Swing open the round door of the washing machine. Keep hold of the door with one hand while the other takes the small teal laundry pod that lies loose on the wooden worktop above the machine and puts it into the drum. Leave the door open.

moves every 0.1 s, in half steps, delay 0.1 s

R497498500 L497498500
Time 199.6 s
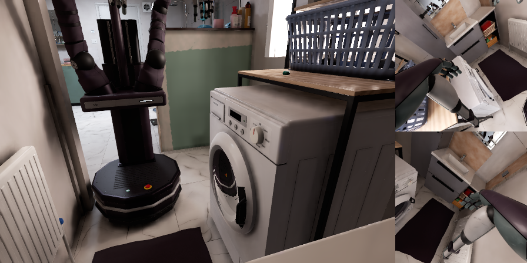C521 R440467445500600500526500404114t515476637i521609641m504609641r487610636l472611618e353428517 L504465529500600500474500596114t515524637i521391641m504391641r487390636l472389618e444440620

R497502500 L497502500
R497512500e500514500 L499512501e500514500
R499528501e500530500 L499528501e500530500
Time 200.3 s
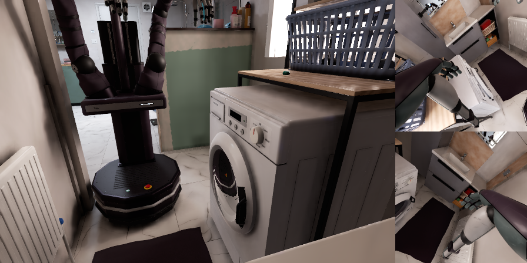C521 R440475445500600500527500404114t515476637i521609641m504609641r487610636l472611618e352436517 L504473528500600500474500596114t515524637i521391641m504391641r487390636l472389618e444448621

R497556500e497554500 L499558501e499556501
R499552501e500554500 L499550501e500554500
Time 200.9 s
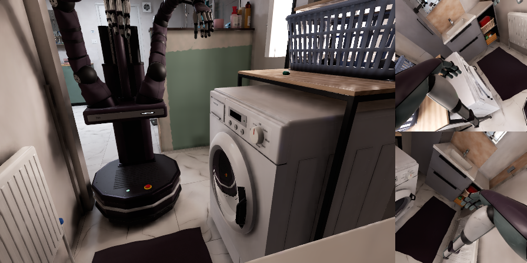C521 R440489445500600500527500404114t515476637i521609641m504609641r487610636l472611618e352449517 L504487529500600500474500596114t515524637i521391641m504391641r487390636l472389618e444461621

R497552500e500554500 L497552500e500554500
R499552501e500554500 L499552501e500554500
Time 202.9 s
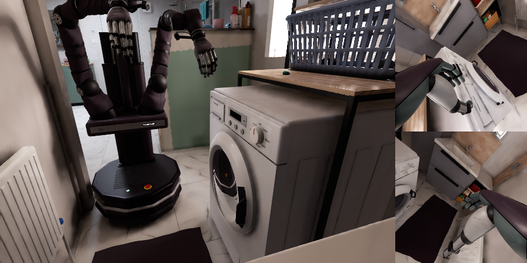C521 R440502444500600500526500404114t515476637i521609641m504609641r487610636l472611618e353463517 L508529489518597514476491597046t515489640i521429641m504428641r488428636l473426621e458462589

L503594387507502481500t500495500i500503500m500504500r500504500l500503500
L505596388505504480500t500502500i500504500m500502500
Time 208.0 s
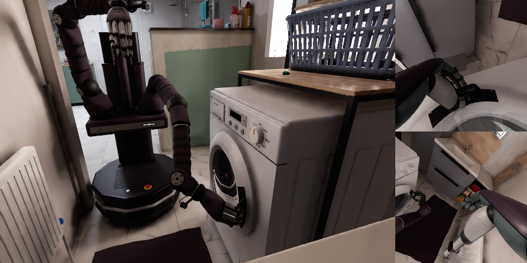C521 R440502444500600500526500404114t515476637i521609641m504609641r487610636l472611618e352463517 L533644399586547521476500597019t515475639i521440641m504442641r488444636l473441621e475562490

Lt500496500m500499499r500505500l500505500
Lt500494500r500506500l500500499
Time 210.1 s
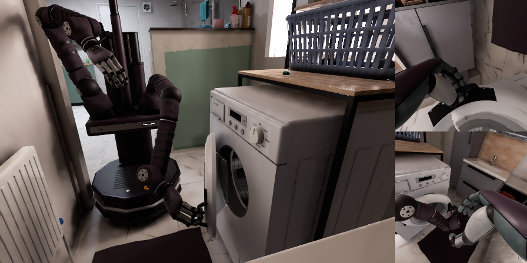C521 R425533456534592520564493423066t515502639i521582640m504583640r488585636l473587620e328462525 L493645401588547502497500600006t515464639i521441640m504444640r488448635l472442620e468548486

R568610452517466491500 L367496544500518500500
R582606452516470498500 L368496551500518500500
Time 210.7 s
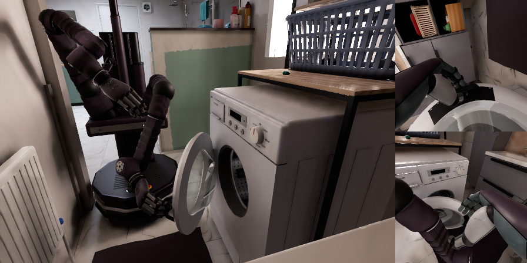C521 R444559445528588539580502440068t515500640i521583640m504584641r488585636l473587620e353473496 L462645412587547488514500599006t514464639i521442640m504445640r488448635l472442620e460542484

R607582467507488518500 L405496561500516500500e474494495
R598574472506490517500 L421496554500514500500e474498495
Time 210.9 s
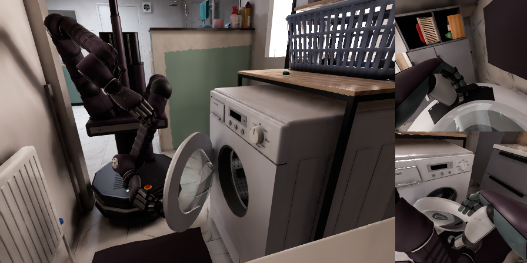C521 R452566442521587543583508444068t515500640i521583640m504584641r488585636l473587620e363480489 L454645417586548483519500598005t514464639i521442640m504445640r488449635l472442620e458541483

R590562478503492517500 L432496548500510500500m500504498r500500501e474500495
R572550483503494514500 L444496538500508500500e482500496
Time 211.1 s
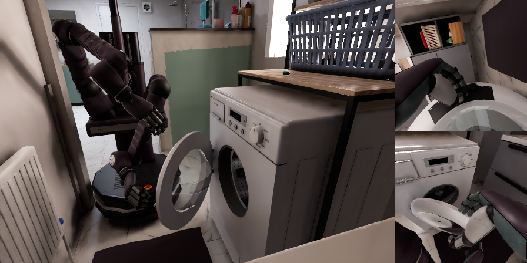C521 R458570440517587545583512446068t515500640i521583640m504584641r488585636l473587620e368483487 L449645421586548480522500597005t514464639i521442640m504446639r488450634l472442620e457541483

R556540487500496511500 L458496529i499513495r500498501
R534524494 L472496518500504500500r500497501
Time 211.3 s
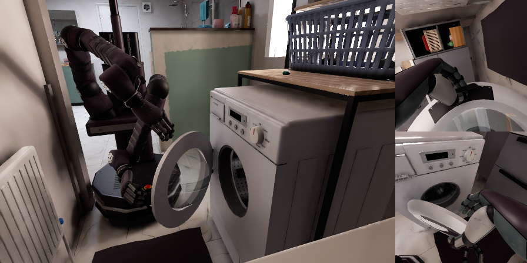C521 R466576438511588547584517448068t515500640i521583640m504584641r488585636l473587620e378490484 L444645425585548478525500597005t514464639i521443639m504446639r488450635l472443620e455541483

R517512497
hold
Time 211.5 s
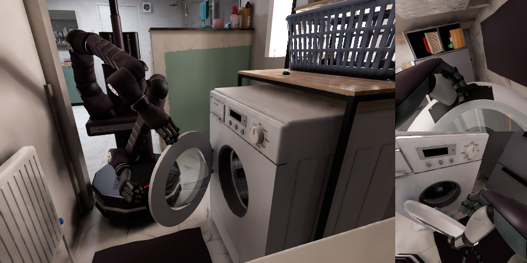C521 R468578438509588547584519449068t515500640i521583640m504584641r488585636l473587620e381492484 L442645427585547477526500596005t514464639i521442639m504446639r488450635l472442620e455541483

Lr499499500
hold
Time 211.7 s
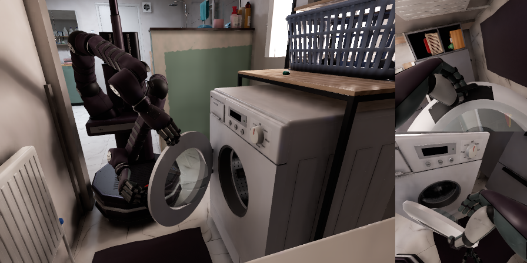C521 R469578437509588547584519449068t515500640i521583640m504584641r488585636l473587620e381492484 L442645427585547477527499596005t514464639i521443639m504446639r488450634l472443620e455541483

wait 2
R499496501
hold
R497494503
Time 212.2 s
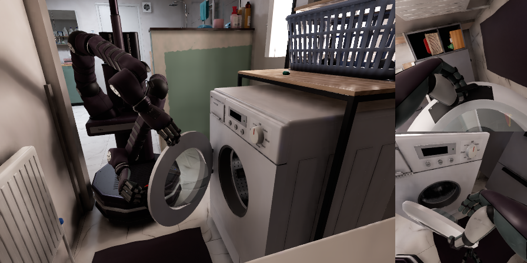C521 R469578437509588547584518449068t515500640i521583640m504584641r488585636l473587620e381492484 L442645427585547477527499596005t514464639i521443639m504446639r488450634l472443620e455541483

hold
Lt506470487
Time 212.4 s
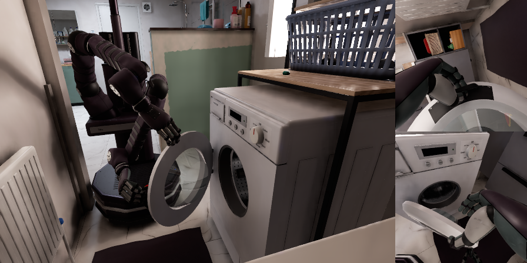C521 R469578438509588547584518449068t515500640i521583640m504584641r488585636l473587620e381492484 L442645427585547477527499596005t514464639i521443639m504446639r488450634l472443620e455541483

hold
hold
R500514511 Lt506471488i499512496m500503499r500498501
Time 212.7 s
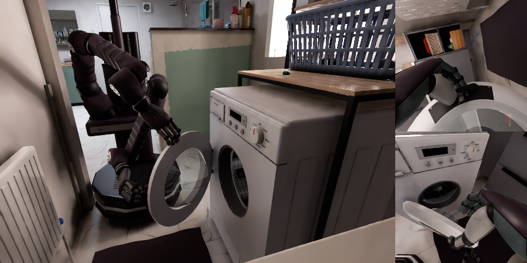C521 R469578438509588547584518449068t515500640i521583640m504584641r488585636l473587620e381492484 L442645427585547477527499596005t514464639i521443639m504446639r488450634l472443620e455541483

R502530521 Lt506473489i499511497m500502499
R505548530 Lt506474489i499510497
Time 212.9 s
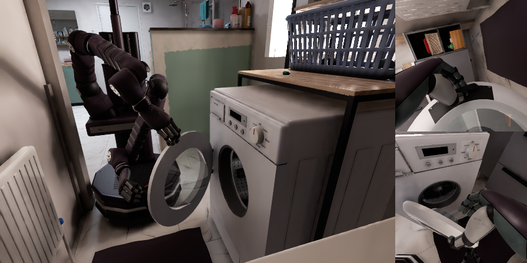C521 R469579438509588547584518449068t515500640i521583640m504584641r488585636l473587620e381492484 L442645427585547477527499596005t514464639i521442640m504446640r488450634l472443620e455541483

R505556532 Lt506475490
R505558530 Lt505476490m500502499
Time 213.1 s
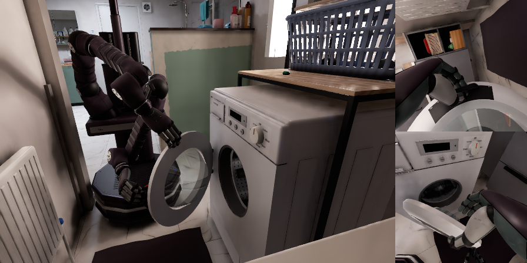C521 R469583440509588547584518449068t515500640i521583640m504584641r488585636l473587620e381492484 L442645427585547477526499596005t515464639i521442640m504445640r488450634l472443620e455541483

R503552528t500505500i500495501m500495500r500495500l500494500 Li499510497
R502542524
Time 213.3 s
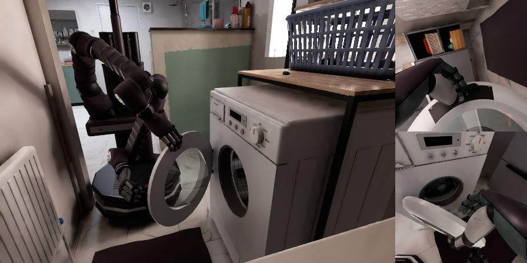C521 R470588443509588547584519449068t515500640i521583640m504583641r488584636l473587620e382493483 L442645427585547477526499596006t515464639i521442640m504445640r488450634l472443620e455541483

R500532520i500495500m500495500r500495500l500494500 Lt505477491i499509497m500501499
R502520513t500503500i500494500m500495500r500495500l500495500
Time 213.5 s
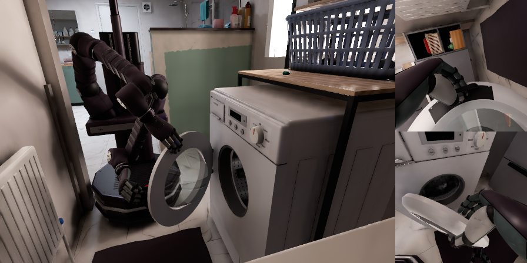C521 R470592445509588547584518449059t515505640i521578641m504579641r488580636l473581620e383494483 L442645427585547477526499596006t515464639i521442640m504445640r488450634l472443620e455541483

Rm500495500r500495500l500495500
Rt500502500i500495500m500495500r500495500l500495500
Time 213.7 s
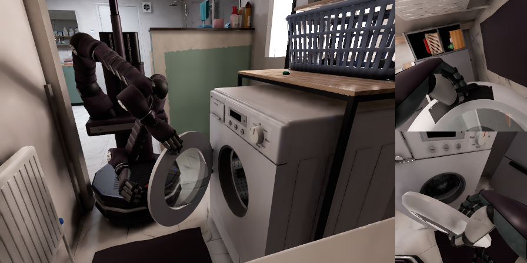C521 R470593446509588547584518449055t515506640i521575641m504576641r488577636l473579620e383494483 L442645427585547477526499596006t515464639i520442640m504445639r488450634l472443620e455541483

Rt500503500i500494500m500495500r500495500l500495500
Rt500504500i500494500m500495500r500495500l500495500
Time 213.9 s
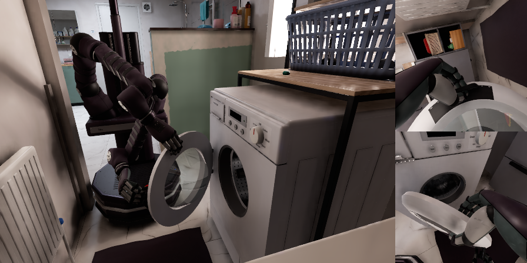C521 R470593446509588547584518449049t515508640i521571641m504572641r488573636l473575620e383494483 L442645427585547477526499596006t515464639i520442640m504445639r488450634l472443620e455541483

Rt500504500i500495500m500495500r500495500l500495500 Lt504482494i500507498
Rt500504500i500500499m500495500r500495500l500495500 Lt501494498i500502499m500501500r500499500l500501500
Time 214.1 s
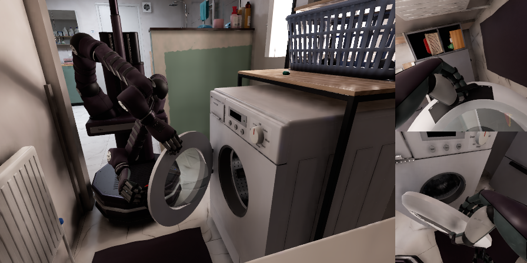C521 R470593446509588547584518449044t515510640i521569641m504570641r488570636l473571620e383494483 L442645427585547477526499596006t515464640i521442640m504445639r488450634l472443620e455541483

R497498503501500501500t500504500m500499500r500495500l500495500 Lt500501500i500499500m500499500l500499500
Rt500504500r500495500l500495500 Lt500503500i500496500m500496500r500496500l500496500
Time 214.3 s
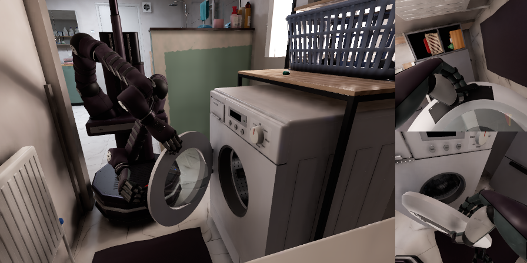C521 R470593446509588547584518449042t516513640i521569640m504568641r488567636l473568620e383494483 L442644427585547477527499596008t514467640i521442640m504445640r488450634l472443620e455541483

Rt499505500r500499500l500495500 L497496497t500504499i500494500m500494500r500495500l500494500
Rt500503500i500499500m500497499r500499499l499500500 Lt501513499i500492500m500490501r500491501l500492500
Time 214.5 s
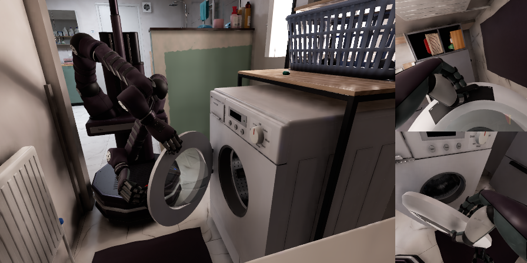C521 R470593446509588547584519449041t515514640i521570640m504569641r487567637l473565620e383494483 L441644427585548477527500596014t514470640i521439640m504442639r488448633l472439620e454541483

Rt500512498i500494499m500495498r500497499l500502500 Lt501514499i500497500m500489501r500490502
Rt501520496i499490498m500492497l500502500 Lt501510500i500501501m500489502r500488502
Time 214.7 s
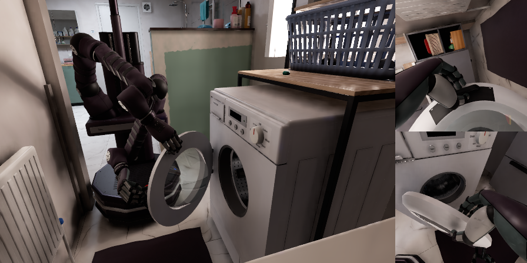C521 R470593446509588547584519449040t515515640i521570640m504569641r487568636l472565620e383494483 L441644426585548477527500596024t515476639i521435640m504438639r488444634l472435620e454541483

Rt502522495i499488497m500491497r501495499 L500500500t500506500i500497500m500487501r500486502l500494500
Rt502522495i499487497m500489497r501495498l500499500 L492500506t500505500i500494500m500486500r499480502l500493501
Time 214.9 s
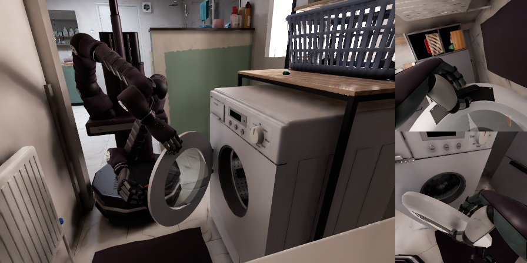C521 R470593446509588547584519449038t515517639i521569640m504569641r487568636l472567620e383494483 L441644426585548477527500596034t515482639i521436641m504432640r488438634l472433620e454541483

Rt502522495l500498500 L480502512t500504500m500488500r499482501
L464502515m500497500r499486501l500497500
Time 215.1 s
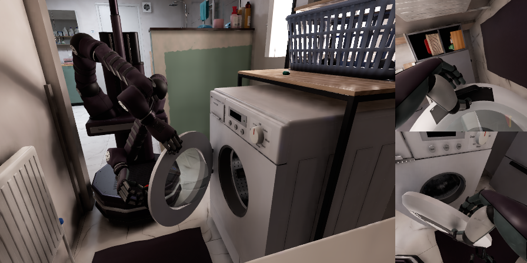C521 R470593446509588547584519449037t515516639i521568640m504568641r488567636l472566620e383494483 L440644427585547477527500596046t515486639i521430640m504420640r488423636l472427621e454541482

Rr500496499 L448500520503500503500m500508500r500501500
L438498524504500504500m500510500r500508500
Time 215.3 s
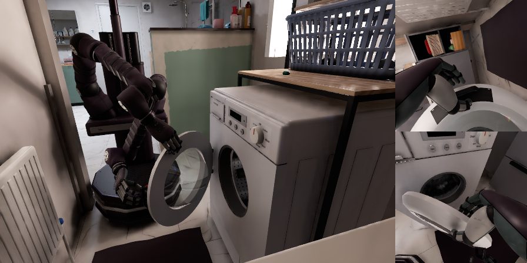C521 R470593446509588547584519449037t515516639i521568640m504568641r488567636l473565620e383494483 L437645428585548477527500596047t515487639i521430640m504420640r487419636l472426621e453541482

L436498527507500507500r500509500
L441498527509500508500
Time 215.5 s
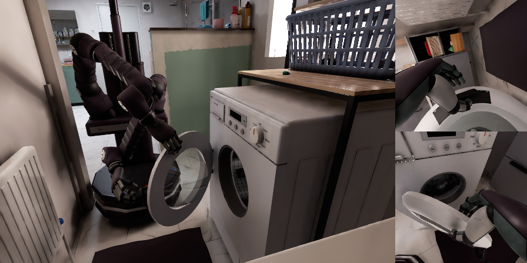C521 R470593446509588547584519449037t515516639i521568640m504568641r487567636l473565620e383494483 L431645431584550478527498596043t515487639i521429640m504429640r487426636l472426620e449542482

L450496524509500508500
L468496516r500501500
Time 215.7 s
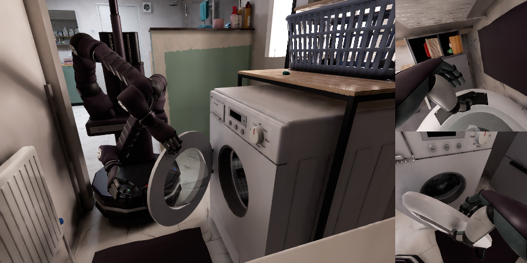C521 R470593446509588547584519449037t515516639i521568640m504568641r487567636l473565620e383494483 L427645433583552479527497596043t515487639i521429640m504429640r487428636l472426620e448541482

hold
hold
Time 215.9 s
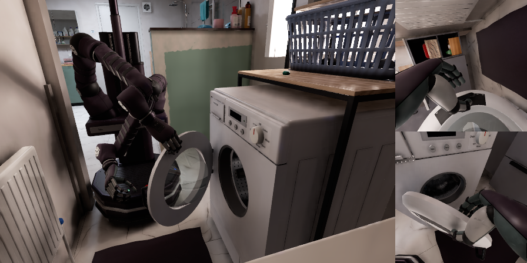C521 R470593446509588547584519449037t515516639i521568640m504568641r487567636l473565620e383494483 L425645434582553479527496596043t515487639i521429640m504429640r487428636l472426620e447541482

hold
hold
hold
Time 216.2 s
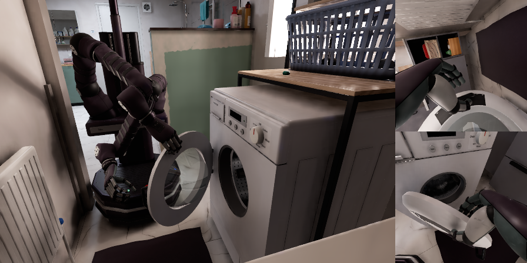C521 R470593446509588547584519449037t515516639i521568640m504568641r487567636l473565620e383494483 L424645434582553480527496596042t515487639i521429640m504429640r488429636l472426620e447541482

hold
L499500501
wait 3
L466496518507500510500
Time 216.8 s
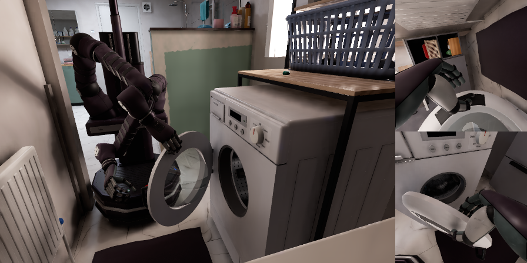C521 R470593446509588547584519449037t515516639i521568640m504568641r487567636l473565620e383494483 L424645434582553480527496596042t515487639i521429640m504429640r488429636l472426620e447541482

L431494537516500521500
L395492560526500533500e504488501
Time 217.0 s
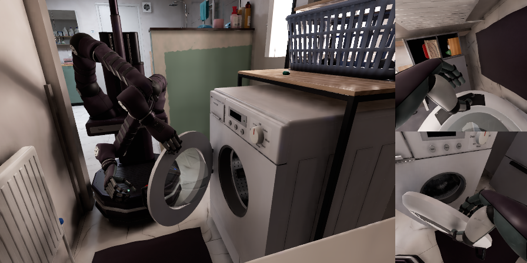C521 R470593446509588547584519449037t515516639i521568640m504568641r487567636l473565620e383494483 L422645435581556481527494596042t515487639i521429640m504429640r488429636l472426620e446541482

L379490575533500540500e510490501
L380488582538500544500
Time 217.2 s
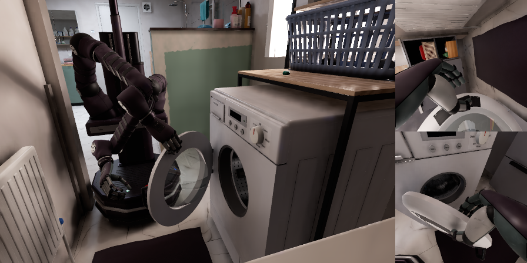C521 R470593446509588547584519449037t515516639i521568640m504568641r487567636l473565620e383494483 L416645438577562484527491596042t515487639i521429640m504429640r488429636l472426620e446540482

L389486582541500547500
L407486580539498549500
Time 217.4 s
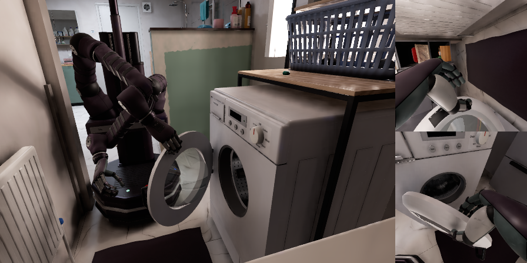C521 R470593446509588547584519449037t515516639i521568640m504568641r487567636l473565620e383494483 L405645445569572490529485595042t515487639i521429640m504429640r488429636l472426620e447539482

L427484577539498551500
L452482573538496550500e585502515
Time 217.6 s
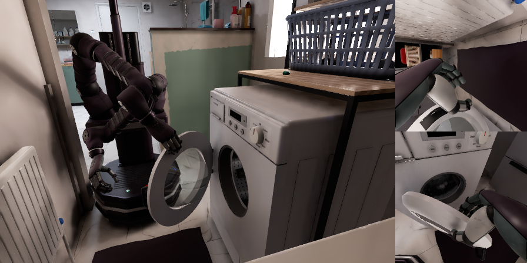C521 R470593446509588547584519449037t515516639i521568640m504568641r487567636l473565620e383494483 L397644452559581499531478592042t515487639i521429640m504429640r487429636l472426620e450538482

L476480571538496550500
L506476569536496552500
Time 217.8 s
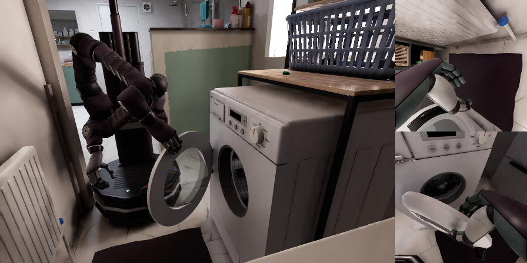C521 R470593446509588547584519449037t515516639i521568640m504568641r487567636l473565620e383494483 L391643459547588509534473590042t515487639i521429640m504429640r487429636l472426620e456538483

L533472567536494552500
L564466564535492553500
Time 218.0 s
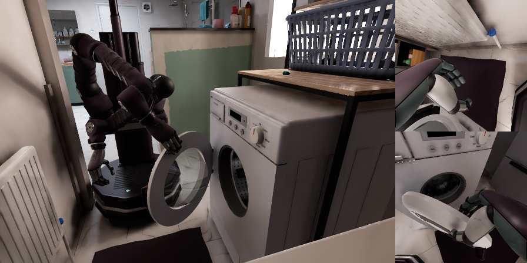C521 R470593446509588547584519449037t515516639i521568640m504568641r487567636l473565620e383494483 L390642465535592518537469587042t515487639i521429640m504429640r487429636l472426620e464539485

L589460560535490553500
L619448558534490552500e685468630
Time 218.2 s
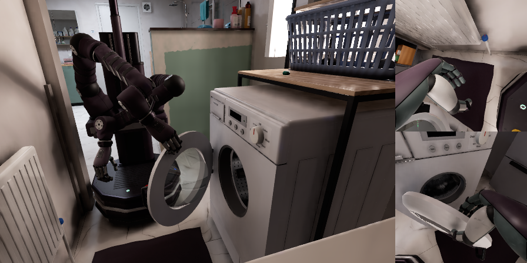C521 R470593446509588547584519449037t515516639i521568640m504568641r487567636l473565620e383494483 L394639472517594531541465584042t515487639i521429640m504429640r487429636l472426620e484537494

L640438556532488550500e675448656
L652424552528486546500e648422672
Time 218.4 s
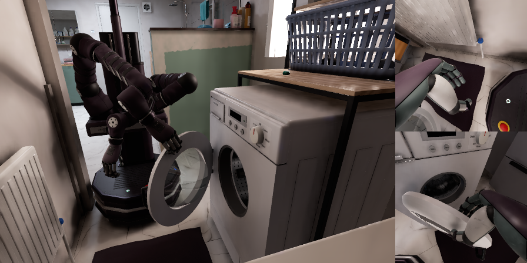C521 R470593446509588547584519449037t515516639i521568640m504568641r487567636l473565620e383494483 L400636476506592538544464582042t515487639i521429640m504429640r487429636l472426620e492536499

L657414545522484541500e617410679
L654402536516484532500e589410679
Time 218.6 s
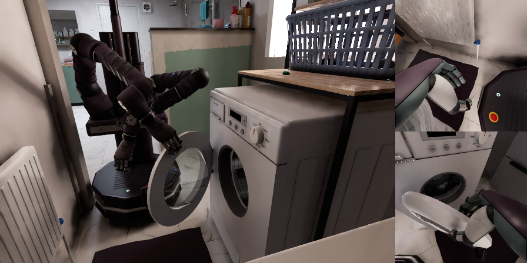C521 R470593446509588547584519449037t515516639i521568640m504568641r487567636l473565620e383494483 L415629481490588546546463581042t515487639i521429640m504429640r487429636l472426620e510527519

L651394531512484525500e569428677
L643386527509486520500e552446669
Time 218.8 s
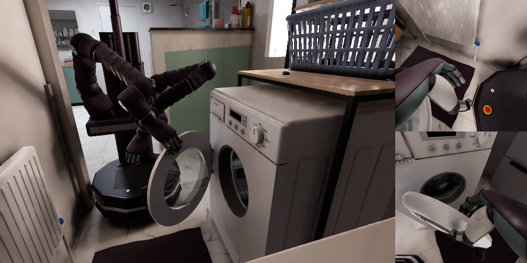C521 R470593446509588547584519449037t515516639i521568640m504568641r487567636l473565620e383494483 L424623483482585549546463581042t515487639i521429640m504429640r487429636l472426620e514523526

L639380522507486515500e537460660
L635374518504486510500e522468645
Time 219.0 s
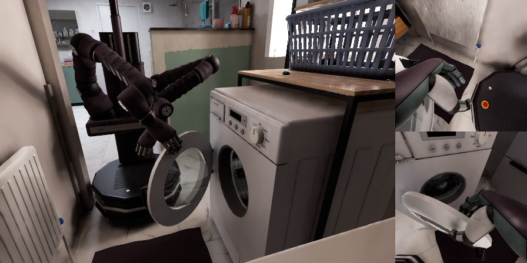C521 R470593446509588547584519449037t515516639i521568640m504568641r487567636l473565620e383494483 L435614485474583550544464582043t515487639i521429640m504429640r487429636l472426620e519518541

L633370514503486506500e509468633
L632368510500486500500e498466617
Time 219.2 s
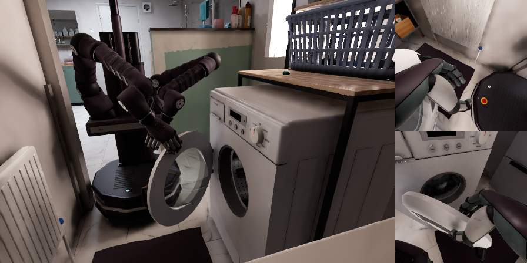C521 R470593446509588547584519449037t515516639i521568640m504568641r487567636l473565620e383494483 L446604487469582549542465584043t515487639i521429640m504429640r487429636l472426620e521515553

L630366506500484497500e489464601
L629364504498484493500e483464587
